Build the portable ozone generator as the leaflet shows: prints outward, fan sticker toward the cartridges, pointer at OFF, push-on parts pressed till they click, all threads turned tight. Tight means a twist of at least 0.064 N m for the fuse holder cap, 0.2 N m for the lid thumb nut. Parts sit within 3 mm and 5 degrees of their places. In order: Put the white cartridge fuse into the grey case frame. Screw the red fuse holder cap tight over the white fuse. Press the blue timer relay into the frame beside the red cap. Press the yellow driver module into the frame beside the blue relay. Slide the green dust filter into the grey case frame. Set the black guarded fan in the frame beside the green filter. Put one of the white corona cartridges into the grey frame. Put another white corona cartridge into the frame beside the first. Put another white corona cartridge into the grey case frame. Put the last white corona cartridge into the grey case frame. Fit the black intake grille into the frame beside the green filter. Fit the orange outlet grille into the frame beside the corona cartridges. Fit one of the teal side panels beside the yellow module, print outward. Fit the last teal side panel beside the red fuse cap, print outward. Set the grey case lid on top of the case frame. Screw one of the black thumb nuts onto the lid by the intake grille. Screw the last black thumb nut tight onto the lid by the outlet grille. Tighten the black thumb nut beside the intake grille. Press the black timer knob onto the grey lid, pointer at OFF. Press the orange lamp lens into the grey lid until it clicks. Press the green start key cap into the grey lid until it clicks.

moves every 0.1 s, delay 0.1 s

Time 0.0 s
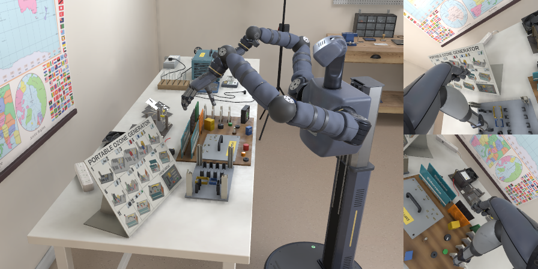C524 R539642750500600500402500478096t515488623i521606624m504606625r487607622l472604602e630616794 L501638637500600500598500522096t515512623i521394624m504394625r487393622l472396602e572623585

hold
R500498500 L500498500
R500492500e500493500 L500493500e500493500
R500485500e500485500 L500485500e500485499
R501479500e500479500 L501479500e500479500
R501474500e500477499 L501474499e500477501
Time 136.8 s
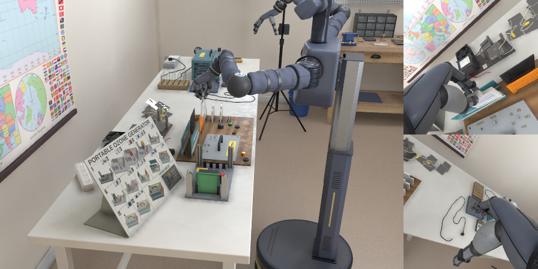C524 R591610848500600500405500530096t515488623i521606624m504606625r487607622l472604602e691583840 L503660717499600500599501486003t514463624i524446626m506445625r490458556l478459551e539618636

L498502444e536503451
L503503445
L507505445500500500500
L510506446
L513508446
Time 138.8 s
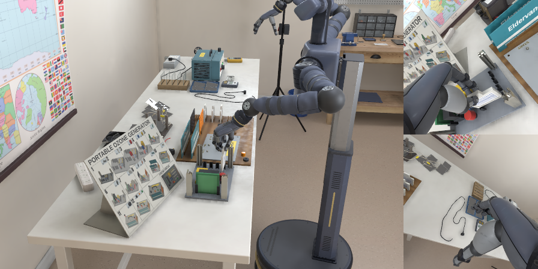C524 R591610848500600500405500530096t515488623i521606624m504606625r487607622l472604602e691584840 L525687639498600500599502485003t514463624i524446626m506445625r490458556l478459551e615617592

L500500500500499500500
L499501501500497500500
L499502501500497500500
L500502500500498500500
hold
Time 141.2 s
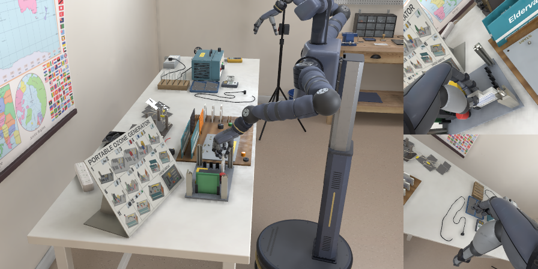C524 R591610848500600500405500530096t515488623i521606624m504606625r487607622l472604602e691584840 L525695639498600500599502490006t515465625i524445626m506444626r490457556l478459551e611619592

Lt500504500i500496500m500496500
Lt500505500i500493500m500494500r500502503l500500503
Lt500502500r500502506l500501503
Li499496500r500501505l501502506
Lr500500503l500501504
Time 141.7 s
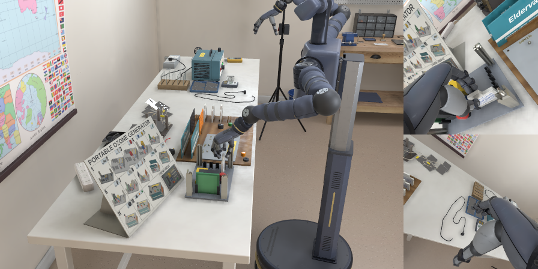C524 R591610848500600500405500530096t515488623i521606624m504606625r487607622l472604602e691584840 L525695639498600501599502490017t514470625i524438626m506438626r490459560l478459554e611619592

L500499500r500500502l500500503
L500491500r500500502l500500502
L498483502r500500502
L490479513r500500502
L481480527r500500502l501500501
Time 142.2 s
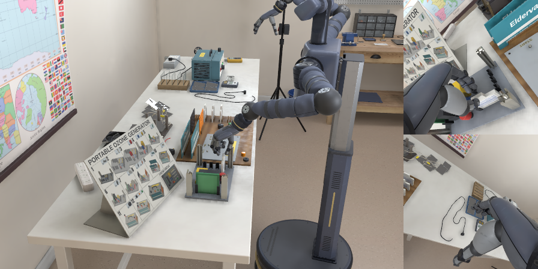C524 R591610848500600500405500530096t515488623i521606624m504606625r487607622l472604602e691584840 L524691640498600501599502490017t515469625i523437626m506437626r490459564l478460558e612618592

L474484538
L471489544r500501501
L472492546r500501501l500501501
L474493547
L477493548
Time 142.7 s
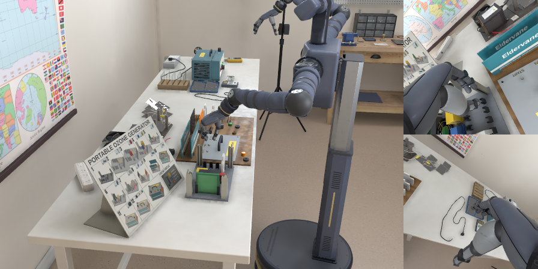C524 R591610848500600500405500530096t515488623i521606624m504606625r487607622l472604602e691584840 L510684662498600501599502490017t515469625i523437626m506437626r490460566l479461559e588621595

L479494549500501500500
L481495550e450500529
L483496551e452498534
L486496552e456500536
L489497553e459500539
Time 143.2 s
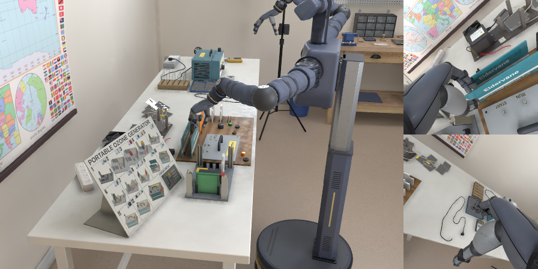C524 R591610848500600500405500530096t515488623i521606624m504606625r487607622l472604602e691583840 L499681689499600500599501489017t515469625i523437626m506437626r490460566l478461560e560622610

L493497553
L497497553500501500500
L501498553
L503497553e474499545
L506498553500500500500e477499548
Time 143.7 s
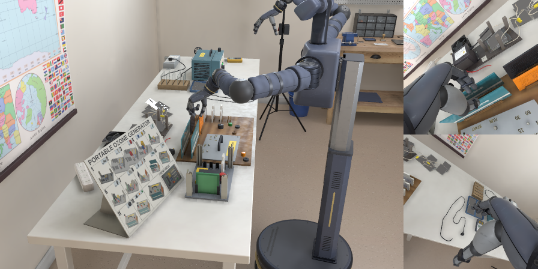C524 R591610848500600500405500530096t515488623i521606624m504606625r487607622l472604602e691584840 L497680717499600500599501488017t515469625i523437626m506437626r490460566l478461560e541623632

L509498553e480500550
L514499552e485501549
L516498551e488501549
L519499550500501500500e491500549
L522501549
